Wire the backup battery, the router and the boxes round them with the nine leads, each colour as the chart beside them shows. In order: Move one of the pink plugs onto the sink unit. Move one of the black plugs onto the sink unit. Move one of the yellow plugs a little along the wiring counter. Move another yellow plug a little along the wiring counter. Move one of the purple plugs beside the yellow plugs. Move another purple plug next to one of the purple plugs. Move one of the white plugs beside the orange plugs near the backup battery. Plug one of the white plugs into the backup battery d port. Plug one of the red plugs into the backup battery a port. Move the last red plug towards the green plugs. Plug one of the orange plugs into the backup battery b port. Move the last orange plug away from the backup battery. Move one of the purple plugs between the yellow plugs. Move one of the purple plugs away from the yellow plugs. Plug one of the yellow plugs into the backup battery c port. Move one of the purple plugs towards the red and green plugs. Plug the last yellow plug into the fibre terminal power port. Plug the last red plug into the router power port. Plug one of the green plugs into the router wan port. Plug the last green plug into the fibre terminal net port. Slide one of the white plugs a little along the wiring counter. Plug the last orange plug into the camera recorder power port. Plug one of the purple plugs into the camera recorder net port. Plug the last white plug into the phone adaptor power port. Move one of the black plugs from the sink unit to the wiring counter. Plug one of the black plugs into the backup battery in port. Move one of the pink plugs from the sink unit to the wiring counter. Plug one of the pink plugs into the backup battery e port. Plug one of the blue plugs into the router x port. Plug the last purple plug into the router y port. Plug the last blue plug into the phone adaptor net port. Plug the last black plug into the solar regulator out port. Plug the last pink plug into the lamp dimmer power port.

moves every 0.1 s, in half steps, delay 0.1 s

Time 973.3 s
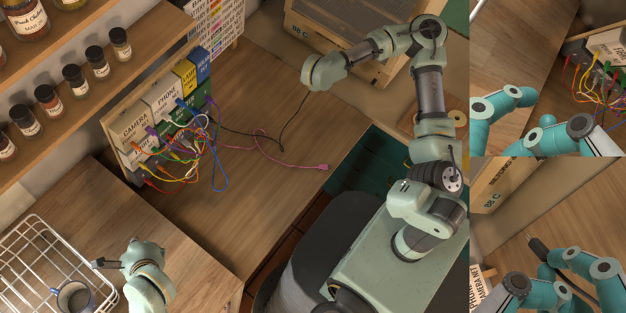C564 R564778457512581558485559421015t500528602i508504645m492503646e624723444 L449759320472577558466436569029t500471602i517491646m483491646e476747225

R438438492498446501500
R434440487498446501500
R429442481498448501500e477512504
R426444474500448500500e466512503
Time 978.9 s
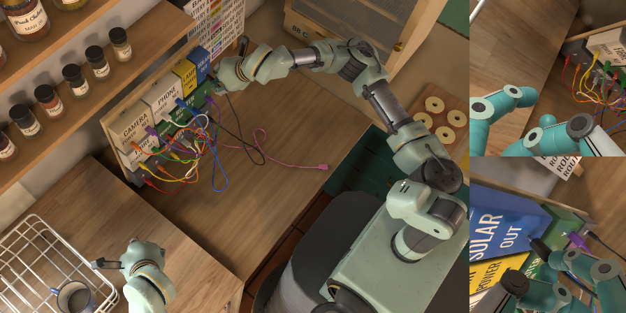C564 R491763439450578538562562453014t500527600i507506645m493505646e584739438 L449759320472577558466436569029t500471602i517491646m483491646e476747225

R498496501
R500494503
R500492506
R502496509
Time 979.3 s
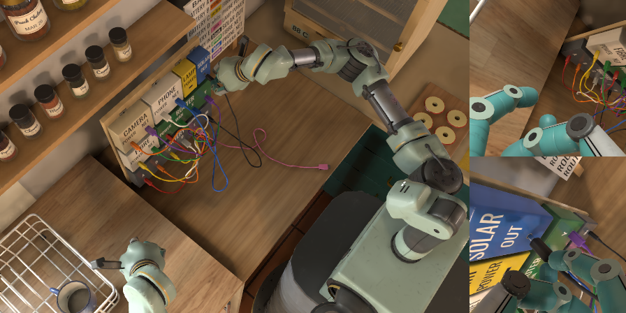C564 R491763439450578538563562453014t500527600i507506645m493505646e584739438 L449759320472577558466436569029t500471602i517491646m483491646e476747225

R502498509
R501502507
R498502504
hold
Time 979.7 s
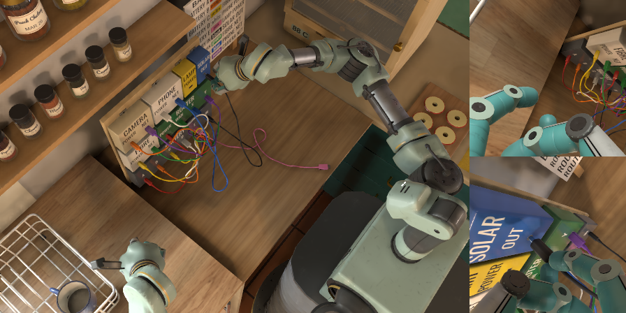C564 R491763439450578537563562453015t500527600i507507645m493506646e584739438 L449759320472577558466436569029t500471602i517491646m483491646e476747225

R498498504
hold
hold
hold
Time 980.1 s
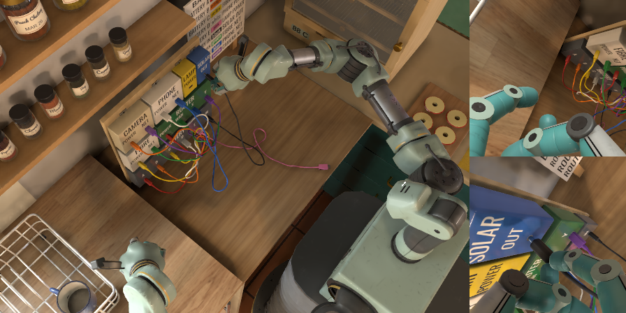C564 R491763439450578538563562453015t500527600i507507645m493506646e584739438 L449759320472577558466436569029t500471602i517491646m483491646e476747225

hold
hold
hold
hold
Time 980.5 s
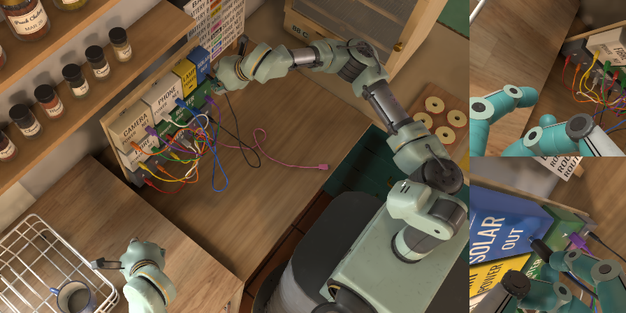C564 R491763439450578537563562453015t500527600i507507645m493506646e584739438 L449759320472577558466436569029t500471602i517491646m483491646e476747225

hold
hold
hold
R498496504
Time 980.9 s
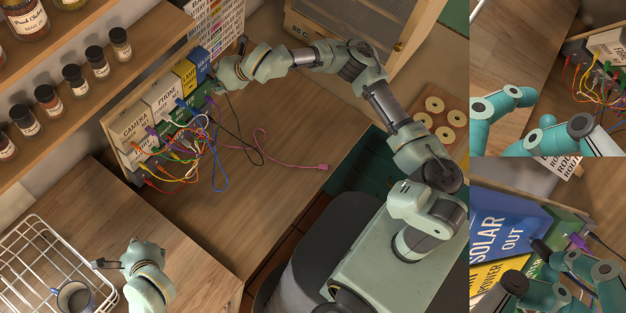C564 R491763439450578537563562453015t500527600i507507645m493506646e584739438 L449759320472577558466436569029t500471602i517491646m483491646e476747225

R495494507
R491490511
R488490513
R483490517
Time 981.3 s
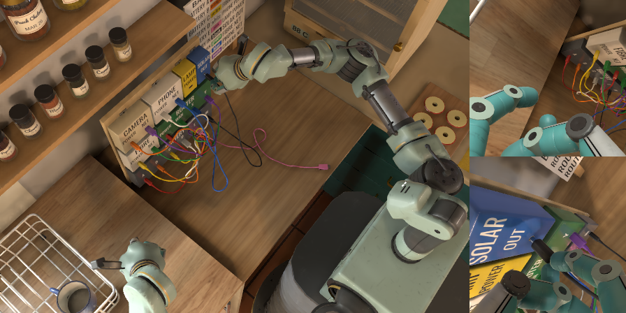C564 R490762440450578537563562453017t500527600i507509646m493508646e583738438 L449759320472577558466436569029t500471602i517491646m483491646e476747225

R481490521t500500499
R478492524i493491495
R478494526t500501500
R480496522
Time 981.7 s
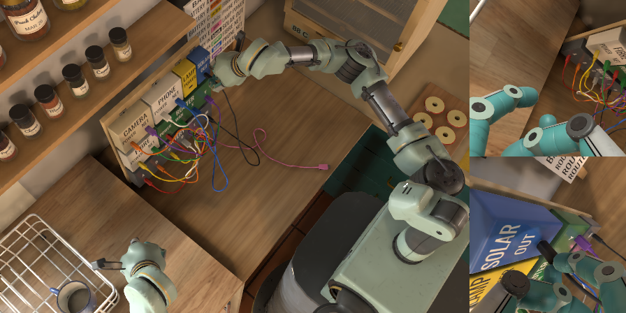C564 R488761441451579537563562453022t500527599i507513646m493512647e581738436 L449759320472576558466436569029t500471602i517491646m483491646e475747225

R480500522t500501502i493490496m507491496
Rt500500502
R486504517
R493508511
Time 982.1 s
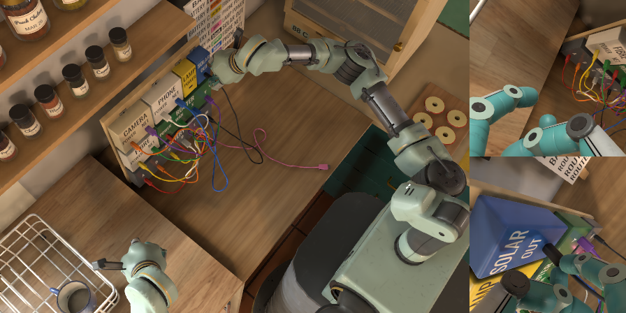C564 R487760442451579537563561453029t500528601i508518647m493518647e580738436 L450759320472576558466436568029t500471602i517491646m483491646e475747225

R503512503
R510516497
R516516491
R515512493
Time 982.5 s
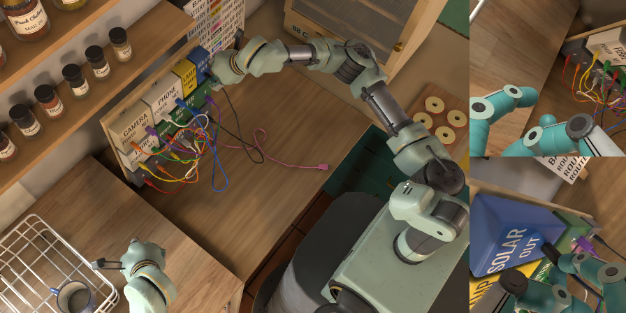C564 R488761441451579537563562453022t500528601i508513646m493513647e582738437 L449759320472577558466436569029t500471602i517491646m483491646e475747225

Rt500500501i492494496m506494497
Rm506498497
Rm506498497
Ri493497497m506498497
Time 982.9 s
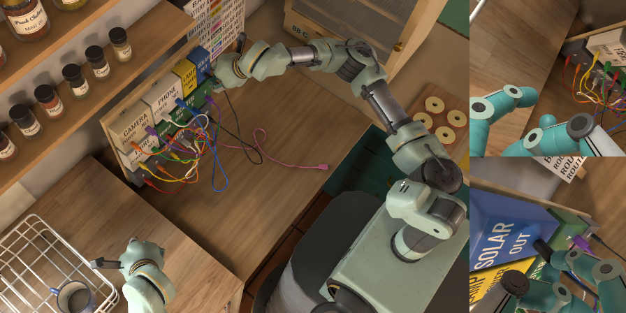C564 R489762440450578538563562453016t500528602i508507646m493507646e583738438 L449760320472577558466436569029t500471602i517491646m483491646e476747225

Ri494496497m506497497
Rt500500498m506497497
hold
Rt500500498i505504500m494504500
Ri506505500
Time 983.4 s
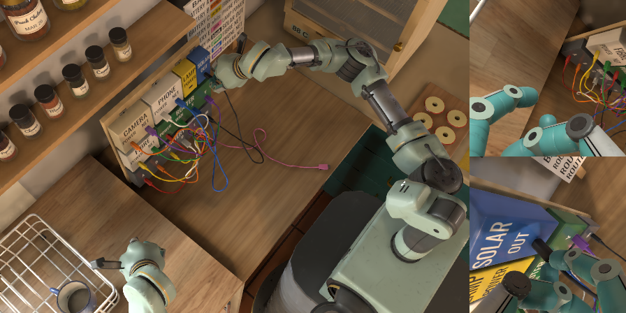C564 R490762440450578538562563453015t500528601i508506646m493506646e583738438 L449759320472577558466436569029t500471602i517491646m483491646e476747225

Ri506505500m494505500
Rm496503500
Rt500500501i501499501m499499501
Rt500500502i499497501
